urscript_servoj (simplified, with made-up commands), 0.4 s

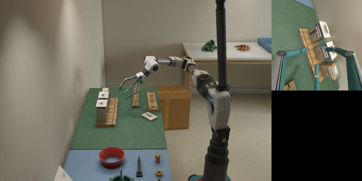R joints 95 93 -73 116 -98 53 -103, 605 -394 181, 76 11 -64, 45 -80 39, 72, tips 0 -43 200, 36 21 199, -37 21 200. Torso joints 237. Base. Camera 808 1618 1156, -13 -89 -43, -99 14 0
servoj([1.6531, 1.6286, -1.2786, 2.0211, -1.7155, 0.9324, -1.7902])
rq_move(151)
set_thumb([0.000, -0.043, 0.200])
set_index([0.036, 0.021, 0.199])
set_middle([-0.037, 0.021, 0.200])
set_torso([0.237])
set_base([0.000, 0.000, 0.0000])

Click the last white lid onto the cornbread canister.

servoj([1.6649, 1.9402, -1.4836, 2.2328, -1.4370, 0.7102, -2.2227])
rq_move(150)
set_thumb([0.000, -0.042, 0.200])
set_middle([-0.036, 0.022, 0.200])
set_base([0.000, 0.000, -0.0002])
